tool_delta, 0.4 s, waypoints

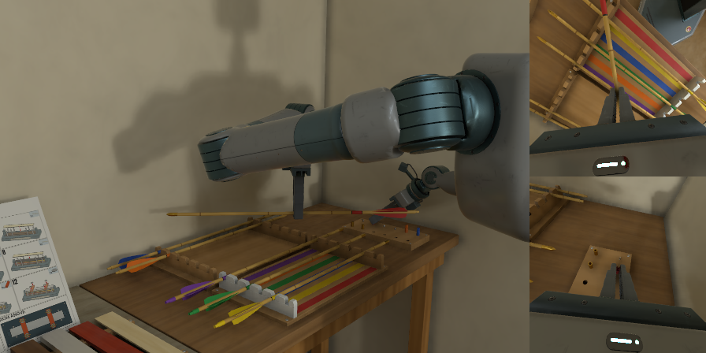R 366 551 1724, -60 66 45, 61 1 79, 8. L 90 433 1399, 0 100 0, 5 0 -100, 7. Base. Camera 581, 0 23 97, 100 0 0

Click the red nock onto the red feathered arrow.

R524496470500501506492 L500500500500500500493 B500500500
